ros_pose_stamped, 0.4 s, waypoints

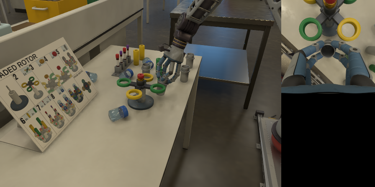R 791 -245 105, 29 29 -91, 70 -71 0, 16, tips 19 -17 145, 18 15 144, -18 20 145, -18 -22 146. Base. Camera 598 687 601, 26 -81 -52, -95 -31 0
pose: {position: {x: 0.7905, y: -0.2451, z: 0.1051}, orientation: {x: -0.904, y: -0.373, z: -0.193, w: 0.078}}
gripper: {position: 0.0162}
thumb: {thumb_x: 0.0191, thumb_y: -0.0167, thumb_z: 0.1448}
index: {index_x: 0.0184, index_y: 0.0154, index_z: 0.1445}
middle: {middle_x: -0.0184, middle_y: 0.0201, middle_z: 0.1452}
ring: {ring_x: -0.0184, ring_y: -0.0219, ring_z: 0.1456}
base: {forward: 0.0000, left: 0.0000, turn_left: 0.000}

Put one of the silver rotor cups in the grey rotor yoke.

pose: {position: {x: 0.7906, y: -0.2449, z: 0.1755}, orientation: {x: -0.916, y: -0.378, z: -0.120, w: 0.050}}
gripper: {position: 0.0000}
thumb: {thumb_x: 0.0188, thumb_y: -0.0058, thumb_z: 0.1405}
index: {index_x: 0.0184, index_y: -0.0014, index_z: 0.1373}
middle: {middle_x: -0.0184, middle_y: 0.0022, middle_z: 0.1390}
ring: {ring_x: -0.0184, ring_y: -0.0013, ring_z: 0.1381}
base: {forward: 0.0000, left: 0.0001, turn_left: 0.000}
